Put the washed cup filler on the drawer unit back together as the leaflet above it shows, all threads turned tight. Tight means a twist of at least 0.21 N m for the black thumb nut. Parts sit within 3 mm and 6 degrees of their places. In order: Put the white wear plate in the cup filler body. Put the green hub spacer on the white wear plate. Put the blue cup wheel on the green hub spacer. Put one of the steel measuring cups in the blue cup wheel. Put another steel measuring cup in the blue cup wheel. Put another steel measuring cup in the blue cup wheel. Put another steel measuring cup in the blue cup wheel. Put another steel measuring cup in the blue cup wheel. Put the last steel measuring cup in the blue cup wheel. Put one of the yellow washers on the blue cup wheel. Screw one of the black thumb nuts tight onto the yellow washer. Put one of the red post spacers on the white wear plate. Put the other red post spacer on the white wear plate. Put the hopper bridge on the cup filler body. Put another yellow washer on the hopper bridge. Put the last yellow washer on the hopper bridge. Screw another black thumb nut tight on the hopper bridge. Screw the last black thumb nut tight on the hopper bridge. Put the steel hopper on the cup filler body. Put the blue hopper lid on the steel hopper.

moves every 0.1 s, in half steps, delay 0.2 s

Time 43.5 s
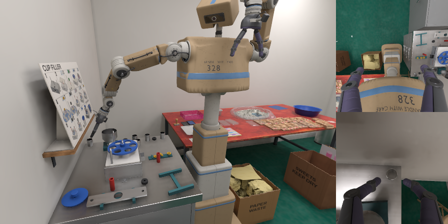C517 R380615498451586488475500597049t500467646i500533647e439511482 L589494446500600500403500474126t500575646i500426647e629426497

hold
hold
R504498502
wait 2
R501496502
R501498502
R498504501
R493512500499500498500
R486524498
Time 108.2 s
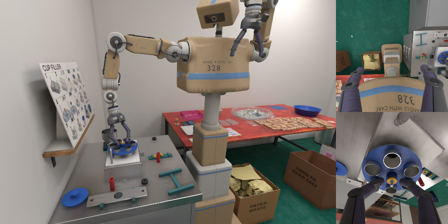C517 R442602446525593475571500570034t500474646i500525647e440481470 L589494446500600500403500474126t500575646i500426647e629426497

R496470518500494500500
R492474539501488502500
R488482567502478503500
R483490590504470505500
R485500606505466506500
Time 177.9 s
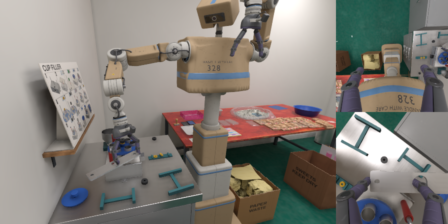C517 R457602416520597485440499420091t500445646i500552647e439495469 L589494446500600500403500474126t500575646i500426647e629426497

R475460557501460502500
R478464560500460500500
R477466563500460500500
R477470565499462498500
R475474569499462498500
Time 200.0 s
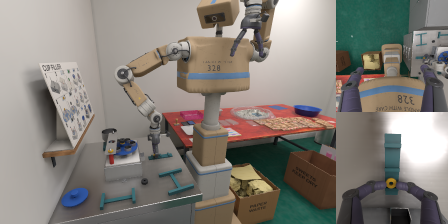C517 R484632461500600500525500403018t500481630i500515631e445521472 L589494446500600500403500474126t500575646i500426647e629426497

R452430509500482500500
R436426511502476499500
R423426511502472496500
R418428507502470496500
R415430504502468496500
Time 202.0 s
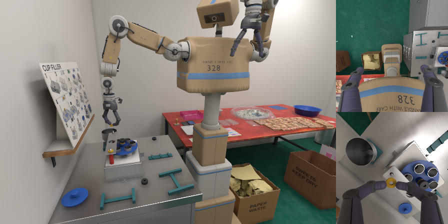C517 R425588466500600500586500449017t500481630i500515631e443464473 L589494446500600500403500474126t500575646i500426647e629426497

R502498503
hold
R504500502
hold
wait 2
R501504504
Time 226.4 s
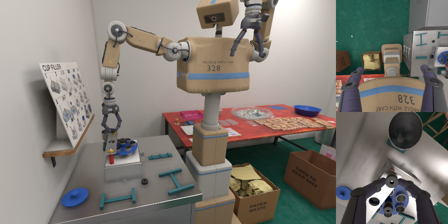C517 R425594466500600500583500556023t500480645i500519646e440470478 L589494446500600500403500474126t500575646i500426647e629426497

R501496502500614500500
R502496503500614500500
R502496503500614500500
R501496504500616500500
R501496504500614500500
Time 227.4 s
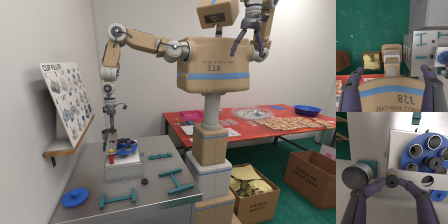C517 R425594466499600500522500402023t500480645i500519646e438472485 L589494446500600500403500474126t500575646i500426647e629426497

R502496503500614500500
R502496503500612500500
R502496503500608500500
R502496503500570500500
hold
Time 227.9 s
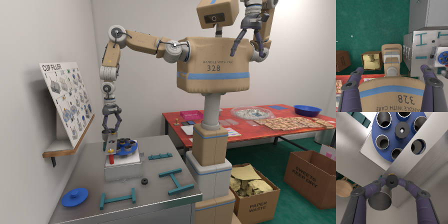C517 R425594466500600500428500430023t500480645i500519646e437473488 L589494446500600500403500474126t500575646i500426647e629426497

hold
hold
R502496503498504501500t500506498i500490497
R502496503498500501500t500499500i500499500
R502496503500458500500t500498500i500502500
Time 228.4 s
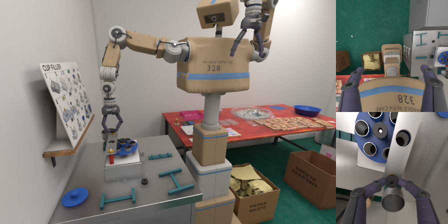C517 R425594466500600500410500456023t500480645i500520646e437474489 L589494446500600500403500474126t500575646i500426647e629426497

R501496502500414500500t500496500i500504500
R501498502500388500500t500494500i500506499
R501498502500386500500t500494500i500506499
R502498503500384500500t500497500i500504500
R502496503500384500500i500501500
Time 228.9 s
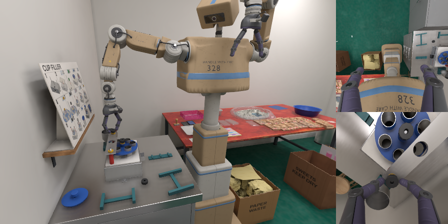C517 R425594466500600500460500408037t500473646i500526646e438472486 L589494446500600500403500474126t500575646i500426647e629426497

R502496503500384500500
R501496502500384500500
R501496502498384501500
R501496504498384501500e501500492
R501496504500382500500
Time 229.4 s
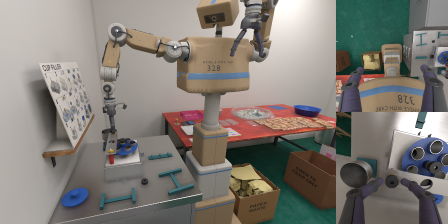C517 R425594466500600500549500413039t500472646i500528646e438471483 L589494446500600500403500474126t500575646i500426647e629426497

R501498502500382500500
R501498502501384502500
R502496503498386501500
R502496503500384500500
R502496503500382500500
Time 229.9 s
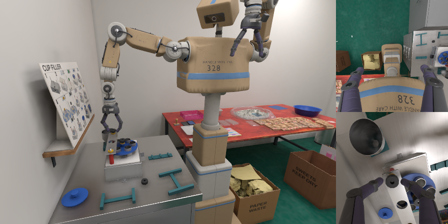C517 R425594466500600500600500499039t500472646i500528646e439470480 L589494446500600500403500474126t500575646i500426647e629426497

R502498503498386501500
R502498503498386501500
R501496502500386500500
R501496502500386500500
R502496503498384501500
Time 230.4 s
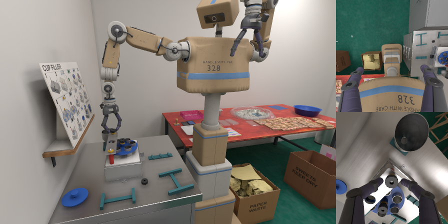C517 R425594466500600500543500590039t500472646i500528646e441470475 L589494446500600500403500474126t500575646i500426647e629426497

R502496503498384501500
R501496504500386500500
R501498502500386500500
R501498502498382501500
R502496503498382501500
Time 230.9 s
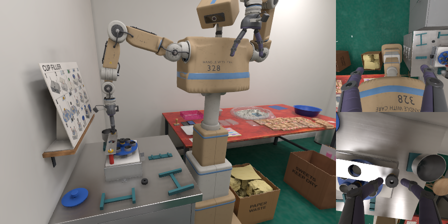C517 R425594466500600500453500588039t500472646i500528646e442469472 L589494446500600500403500474126t500575646i500426647e629426497

R502496503500384500500
R502496503500392500500
R501498504500434500500
R501498502500474500500
hold
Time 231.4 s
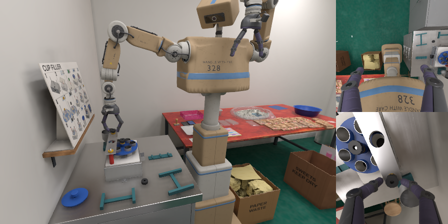C517 R425594466500600500400500509039t500472646i500528646e443470468 L589494446500600500403500474126t500575646i500426647e629426497

Rt500504500i500496500
hold
Rt500504500i500496500
Rt500504500i500496500
R502496503t500504500i500496500
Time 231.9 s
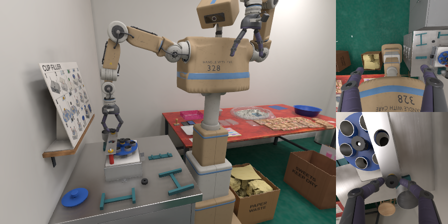C517 R425594466500600500400500503032t500476646i500524646e443470467 L589494446500600500403500474126t500575646i500426647e629426497

Rt500504500i500496500
Rt500501500i500498500
Rt500506498i500490497
Rt500511496i500483494
Rt500512496i500481493
R502496503498508501500t500513495i500481493
R502496503498546501500
R502496503500588500500
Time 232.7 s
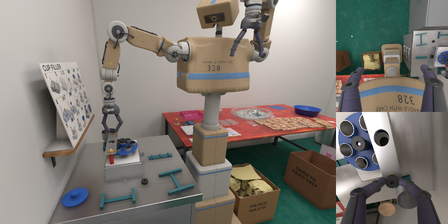C517 R425594466500600500400500504024t500479646i500520646e443470467 L589494446500600500403500474126t500575646i500426647e629426497

R502496503500608500500
R501496504500616500500
R501496504500616500500
R502496503500616500500
R502496503500616500500
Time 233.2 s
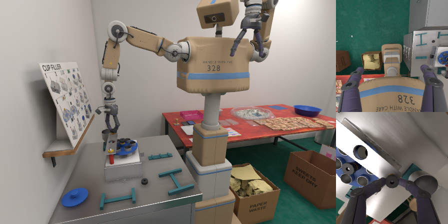C517 R425594466500600500427500569024t500480645i500520646e442470470 L589494446500600500403500474126t500575646i500426647e629426497

R502496503500612500500
R502496503500614500500
R502496503500614500500e493506520
R502496503500614500500
R502496503500616500500
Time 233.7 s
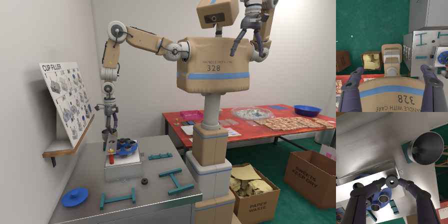C517 R425595466500600500532500595024t500479645i500520646e440470475 L589494446500600500403500474126t500575646i500426647e629426497

R502496503500616500500
R502496503500614500500
R502496503500614500500
R502496503500614500500
R502496503500616500500
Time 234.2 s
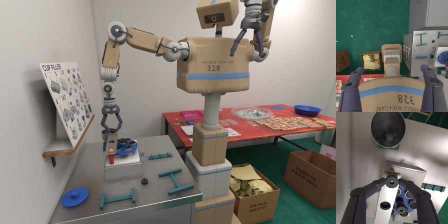C517 R425595466500600500595500531024t500479645i500520646e440470479 L589494446500600500403500474126t500575646i500426647e629426497

R502496503500618500500
R502496503500616500500
R502496503500614500500
R501496502500614500500
R501496502500614500500
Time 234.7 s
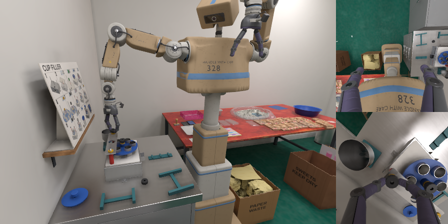C517 R425595466500600500575500434024t500479645i500520646e439471482 L589494446500600500403500474126t500575646i500426647e629426497

R502496503498614501500
R502496503498612501500
R502496503499614498500
R500496503499616498500
R501496504500616500500
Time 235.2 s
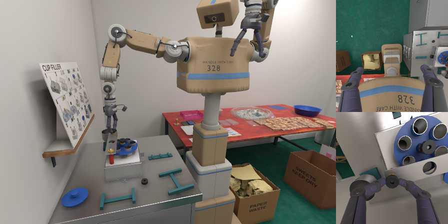C517 R425595466499600500483500402024t500480645i500520646e438472486 L589494446500600500403500474126t500575646i500426647e629426497

R502496503500606500500e496512518
R502496503500568500500
hold
hold
hold
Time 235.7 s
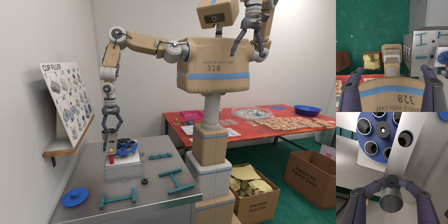C517 R425595466500600500411500453024t500480645i500520646e437474490 L589494446500600500403500474126t500575646i500426647e629427497

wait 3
R501494502
hold
hold
R502494503500504500500t500510497i500486495
R502494503500500500500t500503499i500495499
R501494504500460500500t500499500i500501500
R501496504498414501500t500497500i500503500
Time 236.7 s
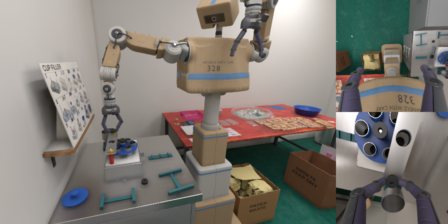C517 R425595466500600500410500456024t500479646i500520646e437474490 L589494446500600500403500474126t500575646i500426647e629427497

R501496502498390501500t500495500i500505500
R503496500500388500500t500495500i500506500
R502496503500386500500t500496500
R501498502500386500500
R502498503500386500500
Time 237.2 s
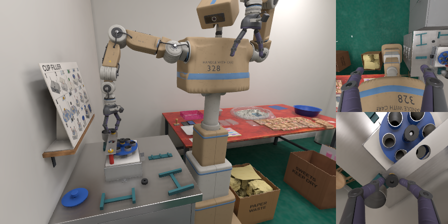C517 R425594466500600500470500405036t500474646i500526647e438472486 L589494446500600500403500474126t500575646i500426647e629427497

R502496503500386500500
R502496503500384500500
R501496502498384501500
R501496502498386501500
R501496502498384501500
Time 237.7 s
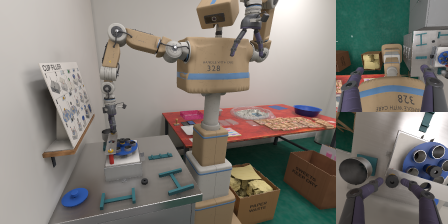C517 R425594466500600500567500425039t500472646i500528647e439471482 L589494446500600500403500474126t500575646i500426647e629427497

R502496503501384502500
R502496503501384502500
R502496503500386500500
R501496504500386500500
R501498502498384501500
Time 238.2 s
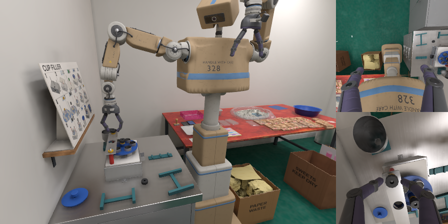C517 R425594466500600500600500509039t500472646i500528647e440470479 L589494446500600500403500474126t500575646i500426647e629427497

R502498503498386501500
R502496503500384500500e501502492
R502496503500382500500
R501496502500386500500
R502496503498384501500
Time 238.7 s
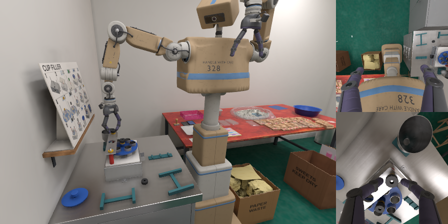C517 R425594466500600500534500594039t500472646i500528647e441469475 L589494446500600500403500474126t500575646i500426647e629427497

R501496502498388501500
R502496503500386500500
R501496504500384500500
R501496502500386500500
R501498502500386500500
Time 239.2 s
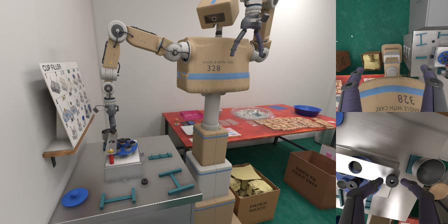C517 R425594466500600500435500576039t500472646i500528646e442469471 L589494446500600500403500474126t500575646i500426647e629427497

R502498503500392500500
R502496503498434501500
R502496503498472501500
hold
Rt500504500i500495500
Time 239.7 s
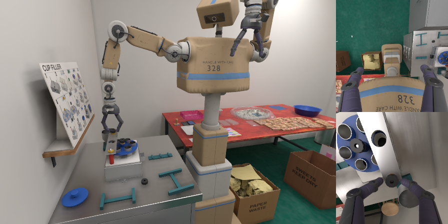C517 R425594466500600500400500505039t500472646i500528646e443469468 L589494446500600500403500474126t500575646i500426647e629427497

hold
Rt500504500i500495500
Rt500504500i500495500
Rt500504500i500495500
Rt500504500i500495500
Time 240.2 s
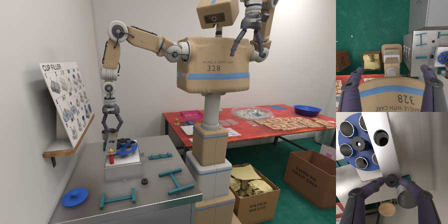C517 R425594466500600500400500504030t500476646i500523646e443469468 L589494446500600500403500474126t500575646i500426647e629427497

Rt500499500i500499500
Rt500504498i500492497
Rt500510496i500485494
Rt500513495i500481492
R502496503500508500500t500512496
R502496503500546500500
R502496503500588500500
R502496503499610498500
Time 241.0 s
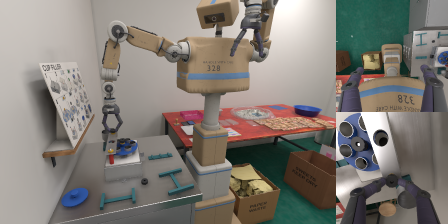C517 R425594466500600500400500507022t500480645i500519646e443469468 L589494446500600500403500474126t500575646i500426647e629427497

R502496503499614498500
R501496502500614500500
R501496502500616500500
R502496503500616500500
R502496503500616500500
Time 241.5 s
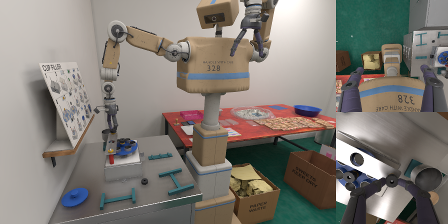C517 R425594466500600500443500582022t500480645i500519646e442469471 L589494446500600500403500474126t500575646i500426647e629426497

R501496502500614500500
R501496502500614500500
R502496503500614500500
R501496504500612500500
R501496504500614500500
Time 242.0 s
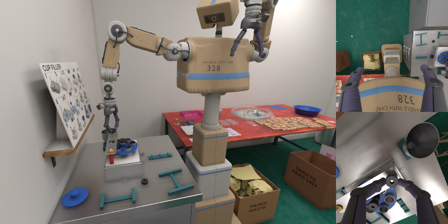C517 R425594466500600500543500590022t500480645i500519646e441470475 L589494446500600500403500474126t500575646i500426647e629427497

R502496503500616500500
R502496503500616500500
R501496504500616500500
R501496504500614500500
R502496503500614500500
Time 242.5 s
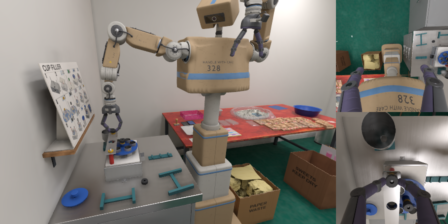C517 R425594466500600500600500500022t500480645i500519646e439470480 L589494446500600500403500474126t500575646i500426647e629427497

R502496503499616498500
R502496503499616498500e494510519
R501496504500616500500
R502496503500614500500
R502496503500614500500
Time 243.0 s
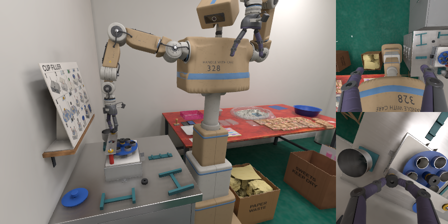C517 R425594466500600500560500420022t500480645i500519646e439471483 L589494446500600500403500474126t500575646i500426647e629427497

R502496503499616498500
R502496503499616498500
R502496503500616500500
R502496503500614500500
R502496503500606500500
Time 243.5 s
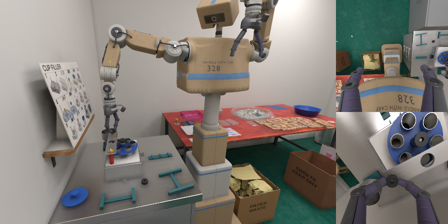C517 R425594466500600500462500407022t500480645i500519646e438473487 L589494446500600500403500474126t500575646i500426647e629427497

R501496502500568500500
R501496502500526500500
hold
hold
hold
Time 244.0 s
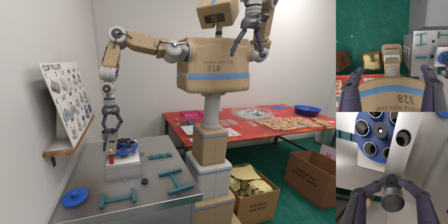C517 R425595466500600500410500456022t500480645i500519646e437474489 L589494446500600500403500474126t500575646i500426647e629427497

hold
R502496503498504501500t500506498i500491497
R502496503498498501500t500501500i500499500
R502496503500458500500t500498500i500502500
R501496502500414500500t500496500i500504500
R501498502500390500500t500494500i500506500
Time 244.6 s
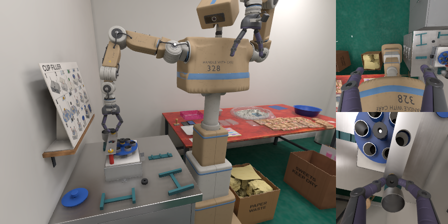C517 R425594466500600500415500447025t500479646i500521646e437474489 L589494446500600500403500474126t500575646i500426647e629427497

R502498503500386500500t500493500i500506500
R502496503500386500500t500496500i500504500
R502496503500384500500
R502496503498384501500
R501496504498384501500
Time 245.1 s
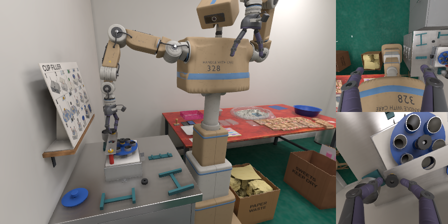C517 R425594466500600500500500400039t500472646i500527646e438472485 L589494446500600500403500474126t500575646i500426647e629427497

R501496502500386500500e501498492
R501498502501386502500
R501498502500386500500
R502498503500384500500
R502496503498386501500
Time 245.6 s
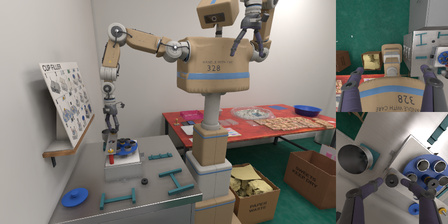C517 R425595466500600500581500441039t500472646i500527646e439471482 L589494446500600500403500474126t500575646i500426647e629426497

R502496503498386501500
R501496504500386500500
R501496504501384502500
R502498503498384501500
R503498500498386501500
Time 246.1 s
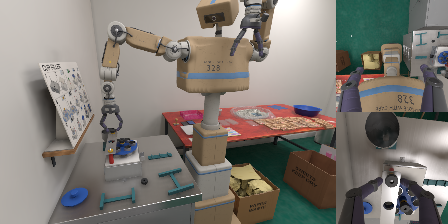C517 R425594466500600500587500549039t500472646i500527646e440470478 L589494446500600500403500474126t500575646i500426647e629426497

R501496502500384500500
R502496503500384500500
R501496504500384500500
R502496503498384501500
R500496503498386501500
